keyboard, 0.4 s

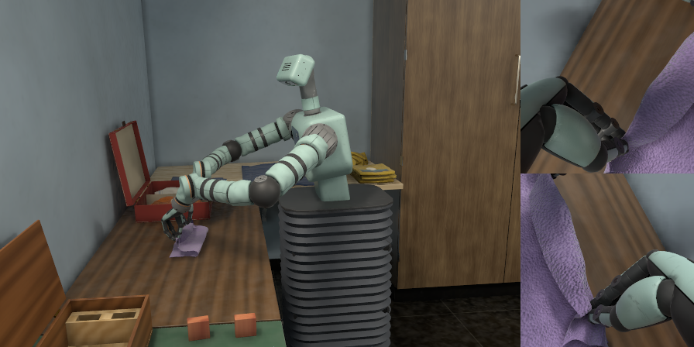R -293 571 1663, 11 99 5, -90 12 -43, 0, tips 12 33 105, 18 41 105, 4 42 106. L -310 565 1502, 9 99 -4, 95 -10 -31, 0, tips 13 -27 103, 18 -36 103, 4 -36 104. Base. Camera 625, -1 23 97, 100 3 0

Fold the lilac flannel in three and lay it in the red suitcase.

R> a10 f5 L> a11 f5
